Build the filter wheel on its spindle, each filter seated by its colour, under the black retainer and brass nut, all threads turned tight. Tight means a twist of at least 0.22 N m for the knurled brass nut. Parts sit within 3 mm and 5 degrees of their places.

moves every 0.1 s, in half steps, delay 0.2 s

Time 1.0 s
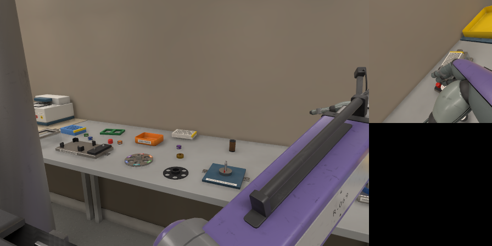C516 R615540420462534586592522533093t515490622i521603619m504605623r487605619l472601598e589529353

hold
Rm500499500
Ri498500500m500485501r500493502l500498501
Ri496500500m500461494r500464501l501481507
Ri495500500m501442477r501441485l504457503
Rm502447465r503437465l509439482
Rm502468470r505459461l509450468
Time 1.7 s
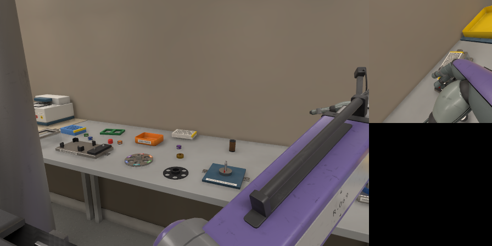C516 R615540420462534586592522533087t515490622i519603619m504580622r487585623l472592603e589529353

Ri499500500r503483470l507472469
Rm501497493r501497490
Rm500499497r500499497l502498494
Rr500499497l501499498 B500502500
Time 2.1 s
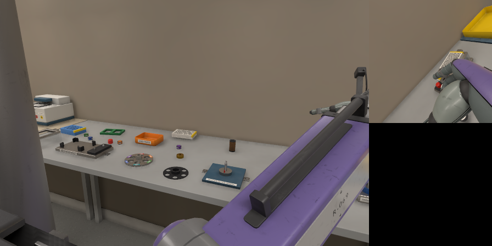C516 R615540420462534586592522532065t515490622i516603619m506537589r491532582l481534575e589529353

Rr500499496 B500509500
Rl500500499 B499519500
R496498501 B499528500
B498536500
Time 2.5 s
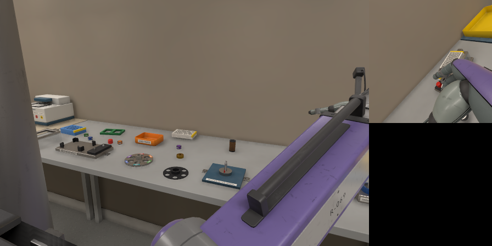C516 R613540420461534586592522533065t515490622i516603619m506537587r491532579l482532571e587529354

B498544500
B498551500
B498558500
B497563500
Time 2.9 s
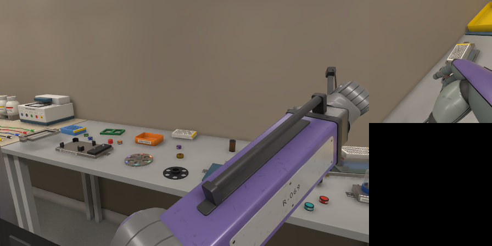C516 R598540426461534586592522533065t515490622i516603619m506537587r491532579l482532571e574529359

B497567501
B497569501
B497571500
B497572500
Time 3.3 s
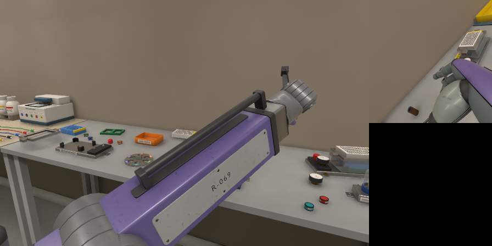C516 R572540437461534586592522533065t515490622i516603619m506537587r491532579l482532571e549529369

B497571500
B497568500
B497565500
B497561500
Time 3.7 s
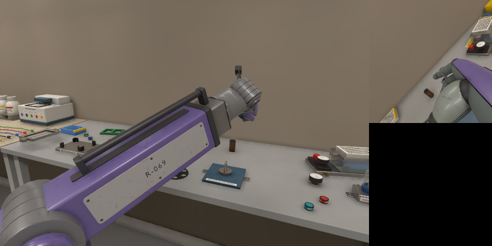C516 R544540448461534586592522533065t515490622i516603619m506537587r491532579l482532570e521529380

B498555500
B498547500
B498539500
B498532500
